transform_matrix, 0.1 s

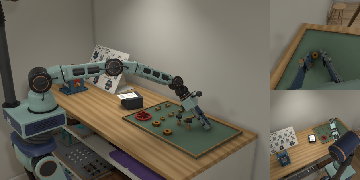R 748 -451 36, 32 -56 -77, -86 -51 1, 37. Base. Camera -521 -1400 830, 59 72 -36, 77 -63 -1
matrix: 0.397 -0.860 0.322 0.748 -0.656 -0.511 -0.555 -0.451 0.642 0.009 -0.767 0.036; gripper: 0.037
base: 0.000 0.000 0.000

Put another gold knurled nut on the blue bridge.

matrix: 0.397 -0.859 0.323 0.748 -0.656 -0.511 -0.555 -0.450 0.642 0.009 -0.767 0.036; gripper: 0.016
